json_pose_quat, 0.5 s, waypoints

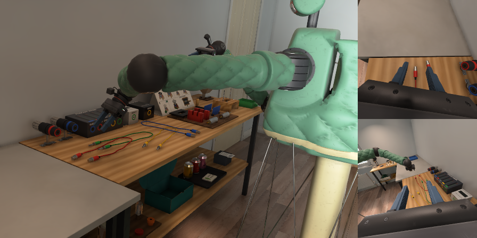R 655 -194 421, 28 93 -24, 96 -28 3, 47. L 750 452 157, 24 63 -74, 95 -33 3, 47. Camera -133 1513 607, 43 -86 -28, -88 -46 9
{"right": {"position": [0.655, -0.194, 0.421], "rotation": [0.360, -0.622, -0.482, -0.501], "gripper": 0.047}, "left": {"position": [0.750, 0.452, 0.157], "rotation": [0.197, -0.756, -0.547, -0.301], "gripper": 0.047}}

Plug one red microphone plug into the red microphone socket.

{"right": {"position": [0.692, -0.077, 0.414], "rotation": [0.348, -0.640, -0.529, -0.436], "gripper": 0.030}, "left": {"position": [0.750, 0.454, 0.156], "gripper": 0.030}}
